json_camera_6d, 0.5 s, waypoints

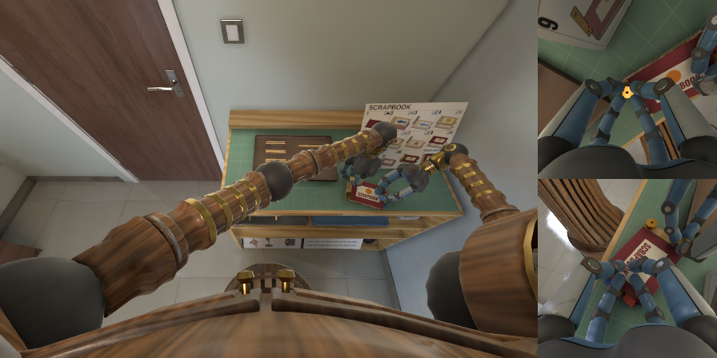R 482 65 890, -71 56 43, 17 -45 88, 17, tips 0 -18 179, 18 -1 179, 0 18 179, -18 0 179. L 375 -7 928, 1 50 87, 99 12 -8, 19, tips 0 19 179, 19 -1 180, 0 -19 180, -19 1 180. Base. Camera 850, 0 -50 -87
{"right": {"position": [0.482, 0.065, 0.890], "rotation": [-0.683, -0.695, -0.225, 0.169, -0.450, 0.877], "gripper": 0.017, "thumb": [0.000, -0.018, 0.179], "index": [0.018, -0.001, 0.179], "middle": [0.000, 0.018, 0.179], "ring": [-0.018, 0.000, 0.179]}, "left": {"position": [0.375, -0.007, 0.928], "rotation": [0.143, -0.859, 0.491, 0.990, 0.121, -0.075], "gripper": 0.019, "thumb": [0.000, 0.019, 0.179], "index": [0.019, -0.001, 0.180], "middle": [0.000, -0.019, 0.180], "ring": [-0.019, 0.001, 0.180]}, "base": [0.000, 0.000, 0.000]}

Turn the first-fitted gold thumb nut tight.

{"right": {"position": [0.481, 0.069, 0.896], "rotation": [-0.683, -0.695, -0.224, 0.169, -0.449, 0.877], "gripper": 0.025, "thumb": [0.000, -0.018, 0.179], "index": [0.018, 0.000, 0.179], "middle": [-0.006, 0.026, 0.183], "ring": [-0.033, 0.012, 0.185]}, "left": {"position": [0.375, -0.006, 0.929], "rotation": [0.892, -0.394, 0.222, 0.452, 0.773, -0.444], "gripper": 0.000, "thumb": [0.000, 0.011, 0.175], "index": [0.008, 0.000, 0.174], "middle": [0.000, -0.009, 0.174], "ring": [-0.009, 0.000, 0.174]}, "base": [0.000, 0.000, 0.000]}
